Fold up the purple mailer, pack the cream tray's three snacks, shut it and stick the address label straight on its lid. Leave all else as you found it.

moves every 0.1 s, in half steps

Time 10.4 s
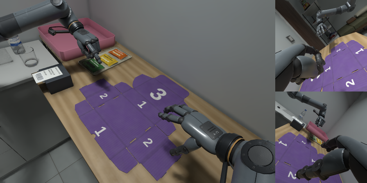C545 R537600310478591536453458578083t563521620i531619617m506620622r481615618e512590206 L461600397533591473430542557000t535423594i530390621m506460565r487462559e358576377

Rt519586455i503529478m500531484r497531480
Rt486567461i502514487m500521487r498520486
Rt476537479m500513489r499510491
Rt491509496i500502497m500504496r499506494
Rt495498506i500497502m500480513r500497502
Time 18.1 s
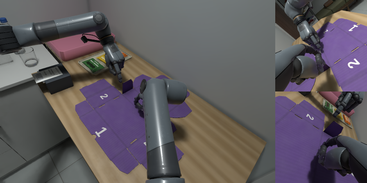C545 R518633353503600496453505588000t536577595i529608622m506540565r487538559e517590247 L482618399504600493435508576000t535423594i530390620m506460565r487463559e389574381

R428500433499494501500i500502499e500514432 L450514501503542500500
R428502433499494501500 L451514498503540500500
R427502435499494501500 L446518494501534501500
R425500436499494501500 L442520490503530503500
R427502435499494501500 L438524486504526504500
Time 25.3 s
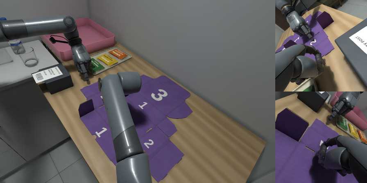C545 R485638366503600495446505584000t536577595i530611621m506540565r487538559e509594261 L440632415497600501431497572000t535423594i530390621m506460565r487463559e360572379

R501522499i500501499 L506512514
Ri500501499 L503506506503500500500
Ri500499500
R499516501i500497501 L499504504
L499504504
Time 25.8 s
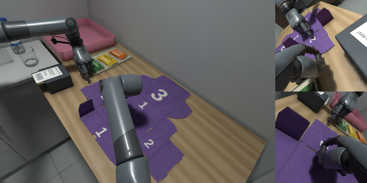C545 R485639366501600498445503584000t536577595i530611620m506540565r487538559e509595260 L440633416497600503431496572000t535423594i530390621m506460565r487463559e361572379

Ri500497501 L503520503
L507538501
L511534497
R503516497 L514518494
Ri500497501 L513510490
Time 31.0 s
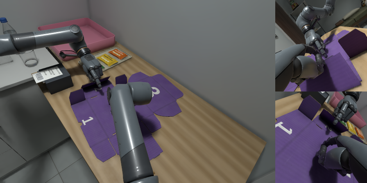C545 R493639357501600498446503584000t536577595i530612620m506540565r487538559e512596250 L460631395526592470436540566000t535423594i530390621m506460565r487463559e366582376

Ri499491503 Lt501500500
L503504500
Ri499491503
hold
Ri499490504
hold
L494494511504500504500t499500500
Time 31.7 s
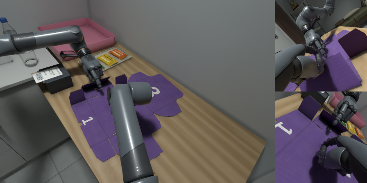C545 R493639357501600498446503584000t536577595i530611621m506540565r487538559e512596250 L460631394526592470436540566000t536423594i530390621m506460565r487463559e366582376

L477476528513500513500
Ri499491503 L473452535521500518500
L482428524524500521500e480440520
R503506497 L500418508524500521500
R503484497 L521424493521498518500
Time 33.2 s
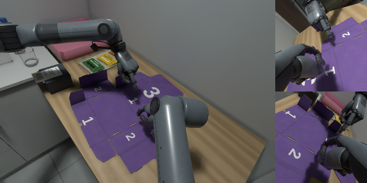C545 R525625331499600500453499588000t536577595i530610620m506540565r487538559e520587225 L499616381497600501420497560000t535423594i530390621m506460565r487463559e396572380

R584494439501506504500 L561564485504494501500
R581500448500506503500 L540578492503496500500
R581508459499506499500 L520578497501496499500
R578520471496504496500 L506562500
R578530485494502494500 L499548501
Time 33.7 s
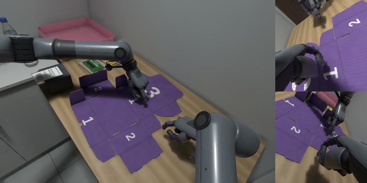C545 R548626317498600500458499591000t536577595i530610620m506540565r487538559e520583218 L509634378496600502418495556000t535423594i530390621m506460565r487463559e407578374

R578542499490502493500 L499540501
R562538506490502493500 L500528503
R534522506 L499526501
hold
Li500503501
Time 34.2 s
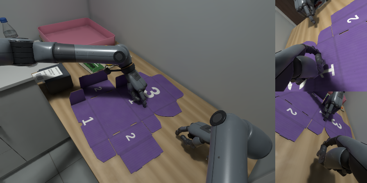C545 R561633317502600495459505591000t536577595i530610620m506540565r487538559e522583226 L509638378499600500418499557000t535423594i530388619m506460565r487463559e406580373

L501522499i500503502
Li500503502
R504504501 Li500503502
R507506504500500500500
L500522500i500502501
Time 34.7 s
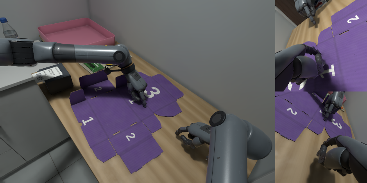C545 R561633317503600495459506591000t536577595i530610620m506540565r487538559e522583226 L509638378500600500418500557000t535423594i530389621m506460565r487463559e406580373

hold
Li500501500
hold
Li500502500
R482496515 L504506501506506509500i500504501
R445486535 L508482506506516509500
R419478546 L507450510506518506500e525462509
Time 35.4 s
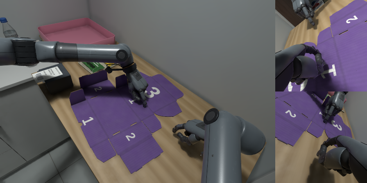C545 R556632321503600495459506591000t536577595i530610620m506540565r487538559e522584226 L510637379498600501421498562000t535423594i529391621m506460565r487463559e409579373

R409470548 L500420514503514503500i500501501e513454516
R408468547500498500500 L486412520501508501500i500498500
R408470549 L476412527
R411472549 L463432540500504500500i500499499
R411474549 L448456552497506500500
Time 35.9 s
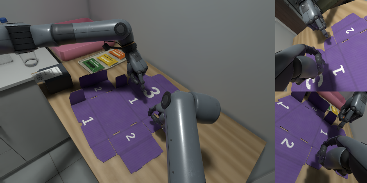C545 R531624334503600495458506591000t536577595i530610620m506540565r487538559e521586230 L506615385498600503427496568000t535423594i529390621m506460565r487463559e407569378

R411474546 L433476561496508499500
R411474546 L425486566494508497500
R411482541 L425490569494508497500
R412492536 L423492570496510499500e465482513
R416510529 L423492570496510499500
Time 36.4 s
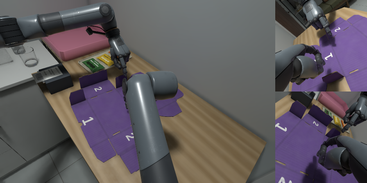C545 R506619346503600494458506591000t536577595i530610620m506540565r487538559e519589241 L486611404500600499432501574000t535423594i529390620m506460565r487463559e395566382

R424530522 L425492569496510499500
R442552512 L423492568496510499500
R462570507 L422490569496508499500
R480570503 L425496561499508499500
R493556499 L429504545500508500500
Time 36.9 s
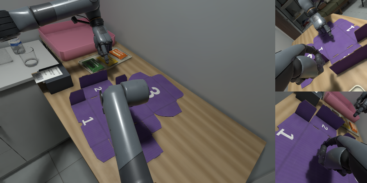C545 R492633350503600494458506591000t536577595i530610620m506540565r487538559e514595244 L465609422503600496439505579000t535423594i529390620m506460565r487463559e390563384

R500542497 L431516524
R501534499 L436530498501502504500
R500524500 L438540483504502504500e426512497
L442546473504500504500
L459538479503500503500
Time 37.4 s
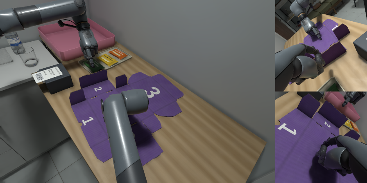C545 R493639350501600498458503591000t536577595i530611620m506540565r487538559e512597242 L447617421500600499441501581000t535423594i529390620m506460565r487463559e374565383

R499520501 L480520491
hold
hold
Ri500499501
hold
hold
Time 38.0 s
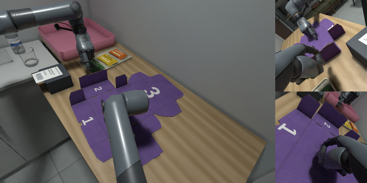C545 R492639350501600499458501591000t536577595i530610621m506540565r487538559e512598242 L445619420500600499441501581000t535423594i529390620m506460565r487463559e370566383

L501504507
hold
R500518497 L503502506
hold
Ri500499500
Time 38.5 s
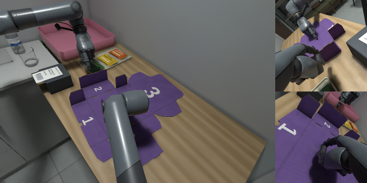C545 R492639350501600499458502591000t536577595i530611621m506540565r487538559e512598241 L445619420500600499441501581000t535423594i529390620m506460565r487463559e371566383

L500510503
L500538500496500499500
Ri500498501 L501566496494500497500
L503576494499500499500
Ri500497501 L504570493506500503500
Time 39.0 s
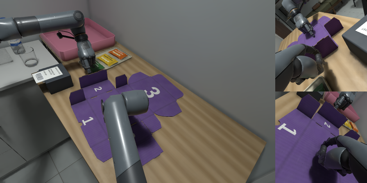C545 R492639350501600499458502591000t536577595i530611620m506540565r487538559e512598242 L445630419501600497441503581000t535423594i529390620m506460565r487463559e372571382

L509554489508500506500
L510540487508500506500
L511522486506500503500
Ri500497502 L511508486
R500518500 Li500500501
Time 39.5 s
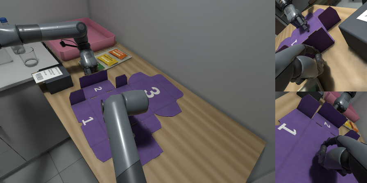C545 R492639350501600499458502591000t536577595i530611620m506540565r487538559e512598242 L447638416498600502441497581000t535423594i529393621m506460565r487463559e372574381

L504510496499500501500i500497500
L504506499487500493500
L503504500476500484500i500496499
Ri500498500 L503498500472500480500i500496498
Ri500499500 L504494499470500479500i501494498
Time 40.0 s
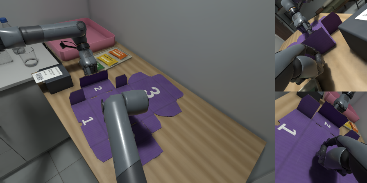C545 R492639350501600499458501591000t536577595i529610621m506540565r487538559e512598242 L448638415508599487441515580000t535423594i529397623m506460565r487463559e375576380

Ri500498500 L507494493469500480500i501493497
Ri500498501 L510492490470500482500i501492497
L516484485479500487500i501491496e514500500
L518476479489500491500i501489496e492496503
L520476477i502486495
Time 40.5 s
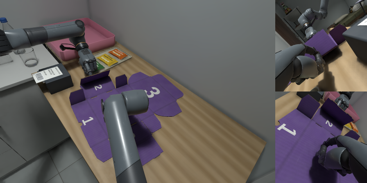C545 R492639350501600499458502591000t536577595i529610621m506540565r487538559e512598242 L450633412522592467445539574000t535423594i529398623m506460565r487463559e379577380

L518482479i502484494
L511490489i501489495
Li501492497
Li501493497
Ri500497501
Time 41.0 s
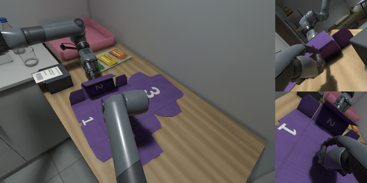C545 R492639350501600499458502591000t536577595i530611620m506540565r487538559e512598241 L452631408522592467445540574000t535423594i530382617m506460565r487463559e377577380

L500500503i500497498
R499518499i500497501 Li500498499
L499498507i500499499
L487484524510500507500i500501500
Ri500497502 L477464540521500516500i500502501
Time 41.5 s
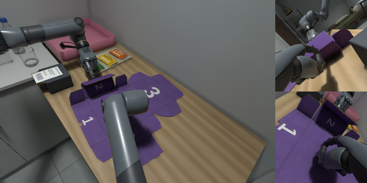C545 R492639350501600499458502591000t536577595i530610620m506540565r487538559e512598242 L451629410520593470444536575000t535423594i530383617m506460565r487463559e376576380

L479438535527500518500i499506503
R500516497 L491422517527500518500i499507503
R500496497i500498501 L513420499523500517500
R503472494i500497501 L533432482518498513500i500502501
R520452480494500497500i500496501 L557466463513494510500e506480506
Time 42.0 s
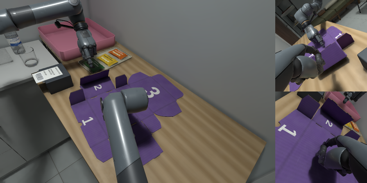C545 R492636350502600496458504591000t536577595i529608622m506540565r487538559e513597242 L451610414505600492440510580000t535423594i530390620m506460565r487463559e370566383

R538446462499502499500i500501499 L577492449508490506500
R558460445501504501500 L587508442506490503500
R572476437504506504500i500503499 L589512442504490501500
R581486434504508504500 L588514444503490503500
R579488435504510504500 L588516444506490503500
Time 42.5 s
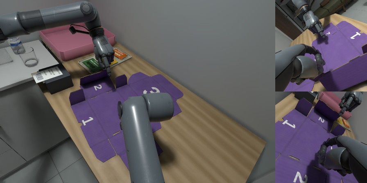C545 R509627335500600499462501593000t536577595i530610621m506540565r487538559e517591226 L473611399500600497433502574000t535423594i530390621m506460565r487463559e380568383

R577494441503510503500 L586520448506490503500e555508496
R575498448501508501500 L582528452506490503500
R574504458500506500500 L576542463504490501500
R567512468499504499500 L565558472504492501500
R564518476496504499500 L545572483503494500500
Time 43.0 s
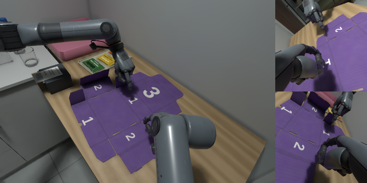C545 R529627322499600500469499595000t536577595i530610621m506540565r487538559e517586213 L495621387497600501427497568000t535423594i530390621m506460565r487463559e396572380

R561524485494504497500 L525578492503496500500
R557530495493502496500 L510570499
R549532502492500494500 L503554500
R530520502 L499540501
L497532500
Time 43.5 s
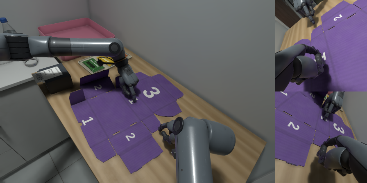C545 R543634320501600495470505595000t536577595i530610621m506540565r487538559e519585217 L499637386497600502425496566000t535423594i530389620m506460565r487463559e401578377

L497524500
R501502501 Li500503501
hold
Li500504502
hold
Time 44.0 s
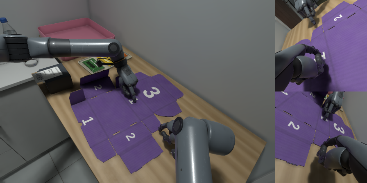C545 R542633320502600495470505595000t536577595i530610621m506540565r487538559e519585218 L499638386500600500425500566000t535423594i530388620m506460565r487463559e400579376

Li500505502
R503502500
R501500499
Li499505502
hold
hold
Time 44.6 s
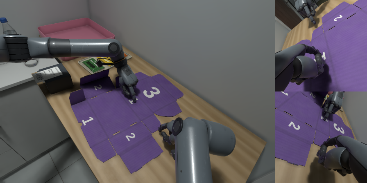C545 R542633319502600495471505595000t536577595i530610621m506540565r487538559e519585217 L499638386500600500425500566000t535423594i530389620m506460565r487463559e401579376

R501524504 Li499505502
R501542507 Li499506502
R499538510
R499518513
R493512513499500499500 L497520500
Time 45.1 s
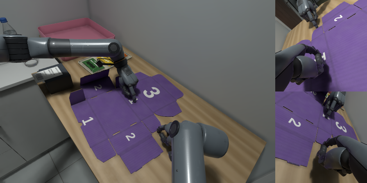C545 R542639321502600496471504595000t536577595i529610621m506540565r487538559e518588219 L499638386500600500425500566000t535423594i530390620m506460565r487463559e401579376

R493512513
R494512511 L496520501
R496512507499500501500
R497510506508500509500
R499508504520498517500
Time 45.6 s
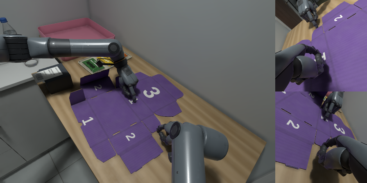C545 R541639322498600502471497596000t536577595i529604623m506540565r487538559e517589218 L499638386500600500425500566000t535423594i530390620m506460565r487463559e400579376

R499502504525498520500
R496498507528500520500
R493498510531500520500i501508497 Li499506503
R491496514530500518500i501510496
R486484523521500516500i501512495 L497520500
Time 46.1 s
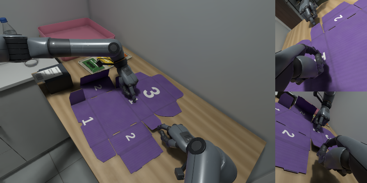C545 R540638324481594528475468591000t536577595i528599623m506540565r487538559e512594215 L499638386500600500425500566000t535423594i530390621m506460565r487463559e400579376

R477472534513498510500 Li500505502
R467470547i502517494
R462476558i502517494 Li500504501
R457496568490500496500i501513495 Li500504501
R457508571484500490500i501507497 Li500503501
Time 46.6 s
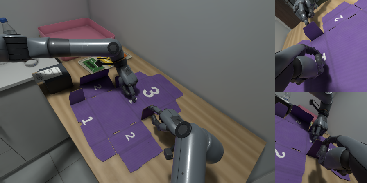C545 R530631338479593530474465590000t536577595i531622614m506540565r487538559e512596221 L498637386500600500425500566000t535423594i529391621m506460565r487463559e400579376

R462522563480500489500 Li500503501
R466532556479502487500i500498501
R477536542483502489500i500496503 L500520497i500503501
R486534528489500491500i499495503 Li500504501
R493528516492500494500i499494503
